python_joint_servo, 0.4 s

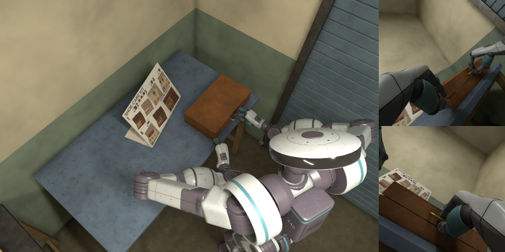R joints 26 60 -61 105 -92 -37 144, 608 -227 63, 75 33 -57, 53 22 82, 0, tips 22 55 151, 31 67 155, 6 63 154. L joints 69 34 -123 123 -46 -90 111, 481 -12 78, 70 -19 -69, -67 18 -72, 5, tips 22 -45 153, 30 -70 155, 6 -70 154. Torso joints 554. Base. Camera -144 510 1608, 46 -25 -85, -48 -88 0
right.servo_j([0.458, 1.042, -1.065, 1.838, -1.611, -0.639, 2.514])
right.gripper.move(0.000)
right.move_thumb(0.022, 0.055, 0.151)
right.move_index(0.031, 0.067, 0.155)
right.move_middle(0.006, 0.063, 0.154)
left.servo_j([1.201, 0.602, -2.150, 2.149, -0.811, -1.578, 1.945])
left.gripper.move(0.005)
left.move_thumb(0.022, -0.045, 0.153)
left.move_index(0.030, -0.070, 0.155)
left.move_middle(0.006, -0.070, 0.154)
torso.move(0.554)
base.move(0.000, 0.000, 0.000)

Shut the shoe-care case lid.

right.servo_j([0.455, 1.055, -1.062, 1.855, -1.599, -0.640, 2.499])
right.gripper.move(0.024)
right.move_thumb(0.022, 0.035, 0.153)
right.move_index(0.030, 0.082, 0.154)
right.move_middle(0.006, 0.079, 0.155)
left.servo_j([1.225, 0.682, -2.169, 2.233, -0.840, -1.574, 1.930])
left.gripper.move(0.034)
left.move_thumb(0.022, -0.029, 0.153)
left.move_index(0.030, -0.087, 0.155)
left.move_middle(0.006, -0.087, 0.154)
